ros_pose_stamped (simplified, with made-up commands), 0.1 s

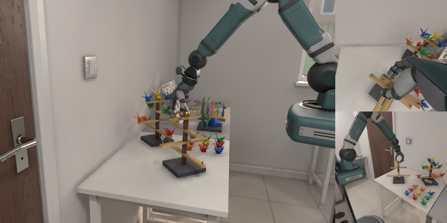R 564 90 250, -20 37 -91, 83 -42 -35, 41, tips 15 18 124, 24 75 125, 6 73 125. Base. Camera 109 1005 506, 47 -85 -23, -87 -49 3
pose: {position: {x: 0.5640, y: 0.0898, z: 0.2502}, orientation: {x: -0.844, y: -0.492, z: -0.007, w: 0.214}}
gripper: {position: 0.0408}
thumb: {thumb_x: 0.0149, thumb_y: 0.0181, thumb_z: 0.1243}
index: {index_x: 0.0235, index_y: 0.0747, index_z: 0.1249}
middle: {middle_x: 0.0063, middle_y: 0.0732, middle_z: 0.1249}
base: {forward: 0.0000, left: 0.0000, turn_left: 0.000}

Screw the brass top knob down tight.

pose: {position: {x: 0.5674, y: 0.0848, z: 0.2661}, orientation: {x: -0.848, y: -0.485, z: -0.009, w: 0.214}}
gripper: {position: 0.0412}
thumb: {thumb_x: 0.0142, thumb_y: 0.0176, thumb_z: 0.1242}
index: {index_x: 0.0235, index_y: 0.0750, index_z: 0.1250}
middle: {middle_x: 0.0063, middle_y: 0.0743, middle_z: 0.1249}
